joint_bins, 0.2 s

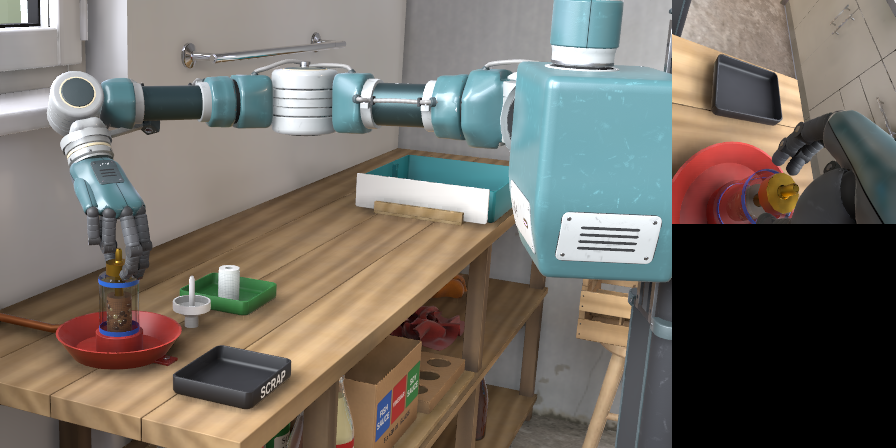R joints 87 27 -87 50 122 -99 -104, 601 -122 124, 1 0 -100, -64 77 -1, 43, tips 15 18 124, 24 76 126, 6 75 125, -10 40 66, -22 39 59. Torso joints 624. Base. Camera 306 1106 502, 1 -97 -25, -100 -2 4

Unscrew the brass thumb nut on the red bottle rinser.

126 139 132 143 129 146 157 114 128 128 128 128 128 128 128 128 128 128 128 128 128 128 129 128 128 128 128
